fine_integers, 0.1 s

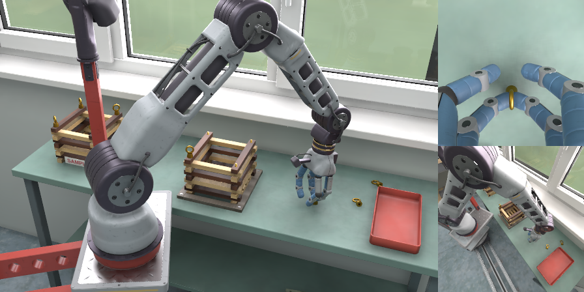R 800 200 749, -12 -5 -99, -37 93 0, 23, tips 18 -19 146, 18 19 146, -18 5 144, -18 -5 144. Base. Camera 484 -894 1584, 5 86 -52, 100 -5 0
80037,20043,74937,5620,-29584,352,2254,1842,-1906,14634,1842,1948,14623,-1842,523,14421,-1842,-481,14429,0,0,0

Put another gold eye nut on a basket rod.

80041,20143,75737,5623,-29577,349,2253,1842,-1913,14631,1842,1960,14618,-1842,-895,13607,-1842,883,13706,5,-2,-2
